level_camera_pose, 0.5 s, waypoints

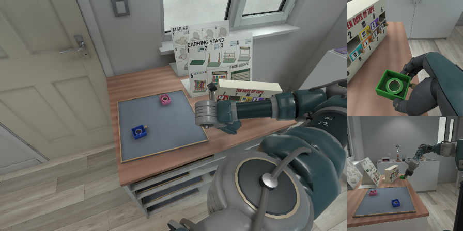R 214 506 416, 5 87 49, 99 0 -11, 43, tips 15 18 124, 24 76 125, 6 76 125, -10 42 56, -22 42 51. Base. Head -50 48. Camera 1421, 0 74 67, 100 0 0
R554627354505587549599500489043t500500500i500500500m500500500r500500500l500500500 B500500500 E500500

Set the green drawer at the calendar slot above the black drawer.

R584625361506587550599500489029t502522495i499488498m500488497r500501500l501500500
